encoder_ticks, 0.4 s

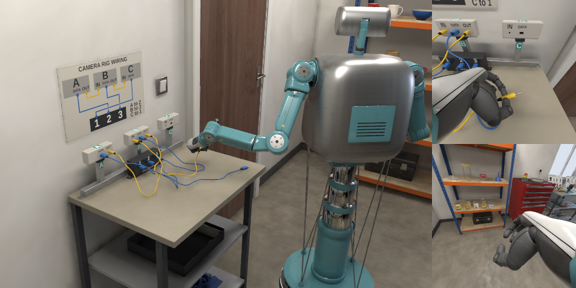R joints 4 22 4 137 -8 -99 86, 430 -369 213, 55 15 -82, 26 -97 0, 10, tips 18 30 107, 17 65 108, 7 44 74. L joints -23 15 72 94 59 -63 19, 177 645 71, 55 -30 -78, -29 -94 16, 0, tips 18 -35 106, 21 -55 108, 6 -45 63. Torso joints 390. Base. Camera -1566 788 860, 91 -11 -39, -12 -99 2
2089,2297,2097,3606,1956,925,3031,10,18,30,107,17,65,108,7,44,74,1785,2224,2871,3116,2719,1327,2261,0,18,-35,106,21,-55,108,6,-45,63,390,0,0,2048

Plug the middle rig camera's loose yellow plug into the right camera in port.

2089,2297,2097,3606,1956,925,3031,10,17,29,106,17,64,108,7,44,73,1844,2256,2856,3182,2509,1255,2565,0,20,-49,99,21,-42,100,6,-45,62,390,0,0,2048
